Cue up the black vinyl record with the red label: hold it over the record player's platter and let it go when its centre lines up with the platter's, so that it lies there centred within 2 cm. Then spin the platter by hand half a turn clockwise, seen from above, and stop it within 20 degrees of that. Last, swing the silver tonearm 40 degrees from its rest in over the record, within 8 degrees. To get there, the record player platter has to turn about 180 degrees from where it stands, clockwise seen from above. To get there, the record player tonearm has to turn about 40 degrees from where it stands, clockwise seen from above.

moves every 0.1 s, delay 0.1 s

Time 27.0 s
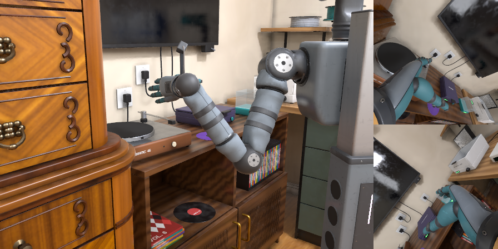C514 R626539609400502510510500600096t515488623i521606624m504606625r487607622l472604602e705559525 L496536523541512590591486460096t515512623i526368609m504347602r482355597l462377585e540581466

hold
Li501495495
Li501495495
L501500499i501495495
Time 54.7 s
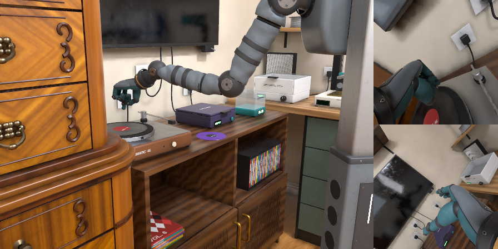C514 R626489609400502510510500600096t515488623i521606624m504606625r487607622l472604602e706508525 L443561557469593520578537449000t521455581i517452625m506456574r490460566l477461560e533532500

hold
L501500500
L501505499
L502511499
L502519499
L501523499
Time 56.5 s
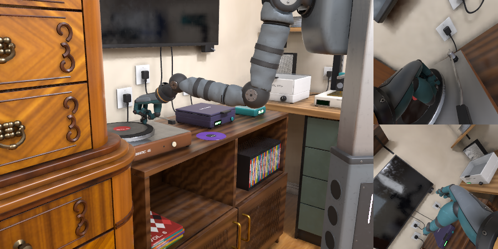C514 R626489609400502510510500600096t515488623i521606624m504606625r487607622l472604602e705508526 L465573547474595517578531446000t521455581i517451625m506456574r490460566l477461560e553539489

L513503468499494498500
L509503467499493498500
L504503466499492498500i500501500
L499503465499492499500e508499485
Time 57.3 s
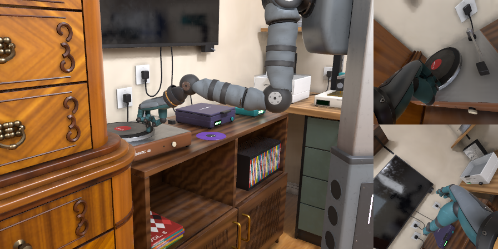C514 R626489609400502510510500600096t515488623i521606624m504606625r487607622l472604602e705508526 L466573519474596511589529465000t521456581i517454624m506456574r490460566l477461560e559539478

R499500499 L476503476499492500500
L474503480500493501500
L474503485500495501500
L476503489500496501500i499497501
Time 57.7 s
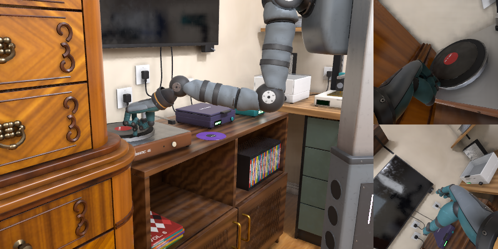C514 R626489609400502510510500600096t515488623i521606624m504606625r487607622l472604602e705508526 L455573510472596508592529474000t521456580i518455624m506456574r490460566l477461560e552538478

L482503493500497501500
L489503496i499497501
L495503497i499497501
hold
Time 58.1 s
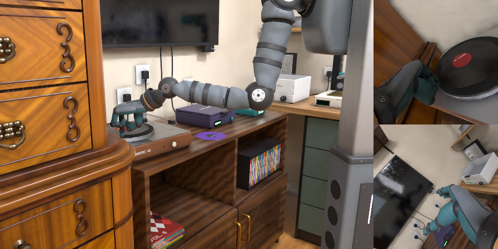C514 R626489609400502510510500600096t515488623i521606624m504606625r487607622l472604602e705508526 L448573508470595507592531477000t521456581i517452624m506456574r490460566l477461560e548538479

hold
hold
Li500501500
L501500498
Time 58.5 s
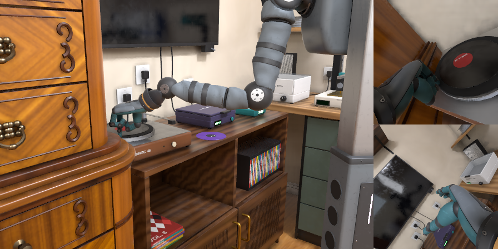C514 R626489609400502510510500600096t515488623i521606624m504606625r487607622l472604602e705508526 L448573508470595507592531477000t521456581i517450625m506456574r490460566l477461560e548538479

L501496499i500502499
L504487502500501500500i500502499
L509476508500503500500
L518474516500505499500
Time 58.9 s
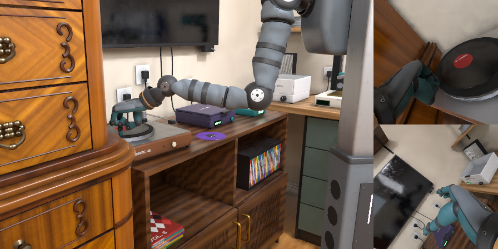C514 R626489609400502510510500600096t515488623i521606624m504606625r487607622l472604602e705508526 L449569509470595507592531476000t521456581i517452624m506456574r490460566l477461560e548538478

L528476526500508499500
L534481533500511500500
L537487537500513499500
L539492538500513499500
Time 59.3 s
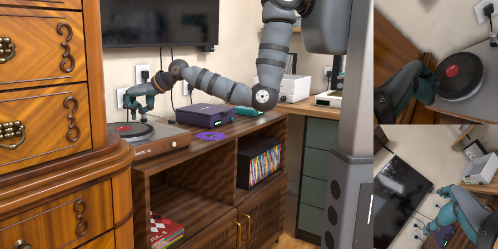C514 R626489609400502510510500600096t515488623i521606624m504606625r487607622l472604602e705508526 L462559522472595511588530464000t521456581i517452624m506456574r490460566l477461560e554539479

L539496539500513499500
L539499539500513499500e508500495
L539502539500513499500e499497484
L536509535500513499500e493496482
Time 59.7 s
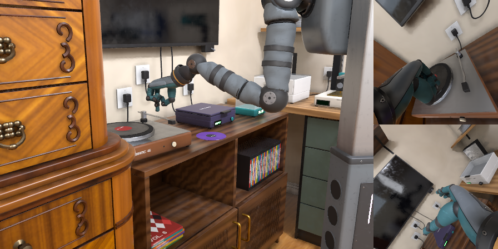C514 R626489609400502510510500600096t515488623i521606624m504606625r487607622l472604602e705508526 L478558537475596515581529449000t521456581i517452624m506456574r490460566l477461560e559539479

L532518531500511499500e490496484
L523523521501508499500e489496486
L511523508e491496488
L499518496500499499500e492495490
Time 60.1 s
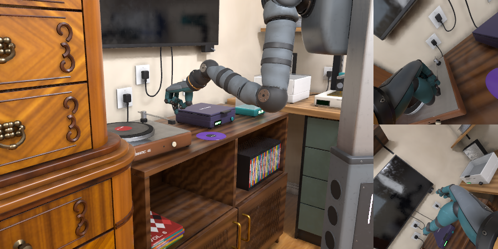C514 R626489609400502510510500600096t515488623i521606624m504606625r487607622l472604602e706508526 L492566551479596518572528436000t521456581i517452624m506456574r490460566l477461560e554537470

L490510487500495500500e491495490
L485504483501493500500e489494489
L483501482500493500500e488494489
L481499483500493500500e489495493
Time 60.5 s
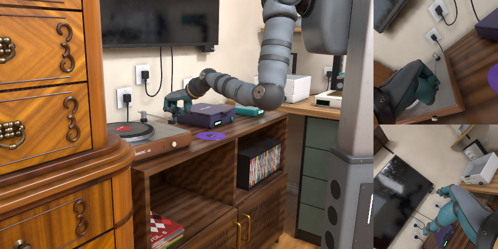C514 R626489609400502510510500600096t515488623i521606624m504606625r487607622l472604602e706508525 L488570546478596517576528442000t521456581i517452624m506456574r490460566l477461560e550534465

L480499484500493500500e493497498
L479500485500493500500e494499501
L478500487500493500500e493500503
L478500488500494500500e492500504
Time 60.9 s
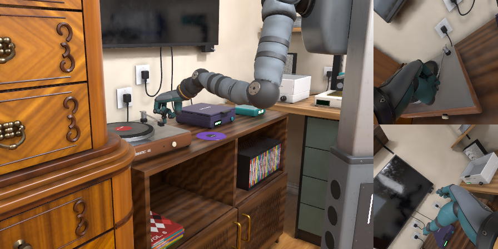C514 R626489609400502510510500600096t515488623i521606624m504606625r487607622l472604602e705508526 L478570540476596514582528450000t521456581i517452624m506456574r490460566l477461560e547533464

L478500489500494500500e491499504
L478499491500495501500
L480499494500496501500
L485499496500497501500
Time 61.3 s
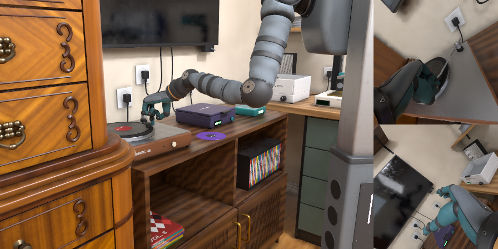C514 R626489609400502510510500600096t515488623i521606624m504606625r487607622l472604602e706508526 L468570536475596512586528457000t521456581i517452624m506456574r490460566l477461560e542533466

L490499497
L494499498500499500500
hold
hold
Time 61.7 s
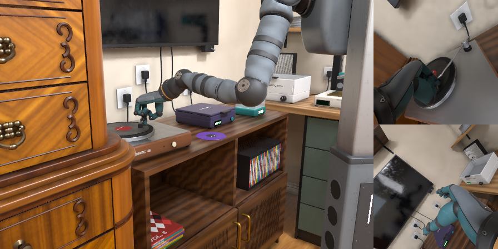C514 R626489609400502510510500600096t515488623i521606624m504606625r487607622l472604602e706508526 L464570535475596511587528459000t521456581i517452624m506456574r490460566l477461560e541533467

hold
L502498499
L503494499
L504486499
L505477499500501500500
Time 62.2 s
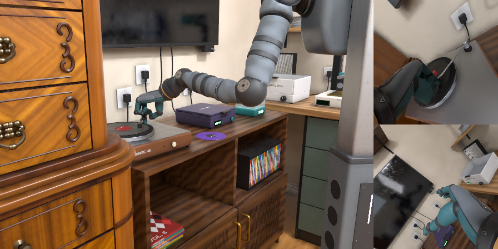C514 R626489609400502510510500600096t515488623i521606624m504606625r487607622l472604602e706508526 L465568535475596511587528459000t521456581i517452624m506456574r490460566l477461560e541532467

L503469497
L501463494
L500459491
L500459488
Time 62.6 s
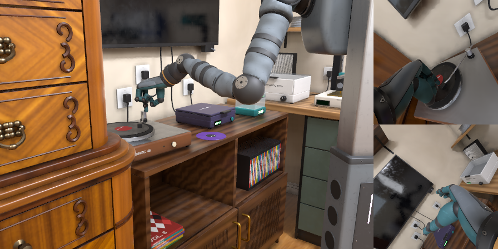C514 R626489609400502510510500600096t515488623i521606624m504606625r487607622l472604602e706508526 L466553533475596512587528459000t521456581i517452624m506456574r490460566l477461560e537529463

L499462486
L499466486e487488490
L499474488
L500483491
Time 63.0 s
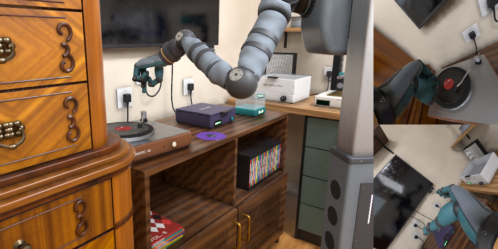C514 R626489609400502510510500600096t515488623i521606624m504606625r487607622l472604602e705508526 L465537528475596512586528458000t521456581i517452624m506456574r490460566l477461560e532525459

L500492495
hold
hold
hold
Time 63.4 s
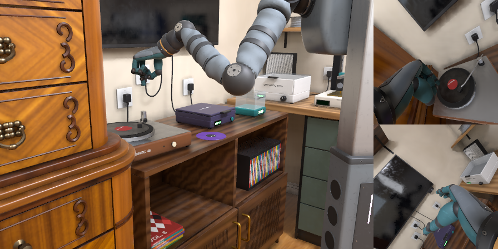C514 R626489609400502510510500600096t515488623i521606624m504606625r487607622l472604602e705508526 L465534526475596512587528458000t521456581i517452624m506456574r490460566l477461560e531524459

L501499499
Lt500500502i500497501m500500501
Lt499502517i499483504m499499511r500501505l500501501
Lt497519538i500466505m498489533r499500524l501503515
Lt495542540i501456501m498459547r498473550l499490539
Lt496552524i504462496m499446538r498446550l495457546
Lt498537507i504475496m500455517r498436528l494435526
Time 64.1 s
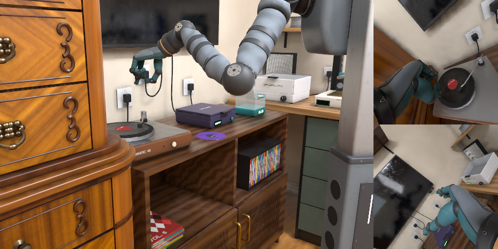C514 R626489609400502510510500600096t515488623i521606624m504606625r487607622l472604602e705508526 L465534526475596512587528458044t517483623i517413628m504433618r489450606l477460589e531524459

Lt499520499i503487497m500476502l496450505
Lm500487499r500483498l499473494
Lr500494499l500491496
Li500499500
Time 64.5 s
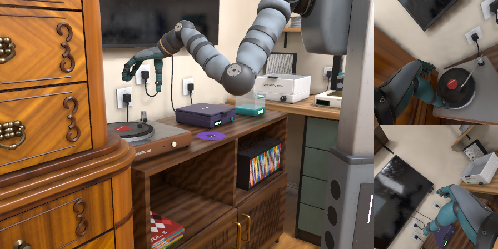C514 R626489609400502510510500600096t515488623i521606624m504606625r487607622l472604602e705508526 L465534526475596512587528458096t515511623i521395624m504396625r487396622l472399604e531524459

Lt500501500l500498499
hold
hold
hold
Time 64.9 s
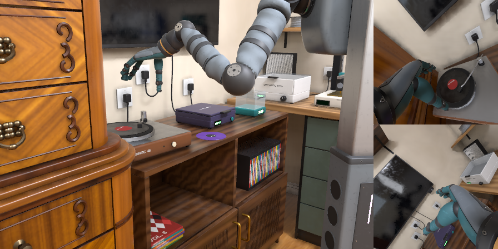C514 R626489609400502510510500600096t515488623i521606624m504606625r487607622l472604602e705508526 L465534526475596512587528458096t515513623i521395625m504394625r487393622l472396602e531524459

hold
hold
hold
hold
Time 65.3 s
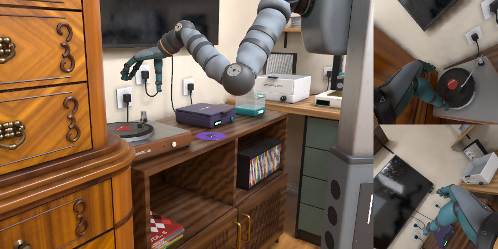C514 R626489609400502510510500600096t515488623i521606624m504606625r487607622l472604602e705508526 L465534526475596512587528458096t515512623i521395625m504394625r487393622l472396602e531524459

hold
hold
hold
hold
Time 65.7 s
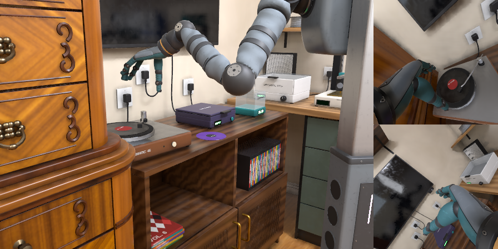C514 R626489609400502510510500600096t515488623i521606624m504606625r487607622l472604602e705508526 L465534526475596512587528458096t515512623i521395625m504394625r487393622l472396602e531524459

done
